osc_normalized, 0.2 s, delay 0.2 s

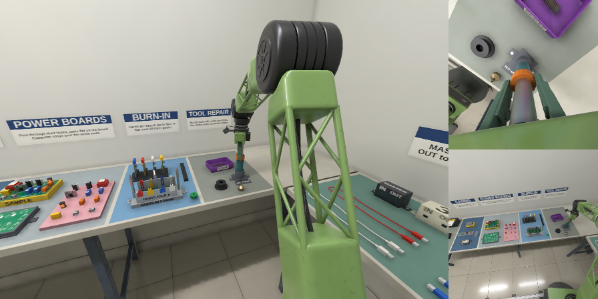R 817 -40 881, 0 0 -100, 93 -37 0, 43. Base. Head -10 22. Camera 32 179 1248, 91 -16 -37, -17 -99 0

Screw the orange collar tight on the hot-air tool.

[0.000, 0.000, -0.002, 0.000, 0.000, -0.499, 0.36, 0.000, 0.000, 0.000, 0.000, 0.000]
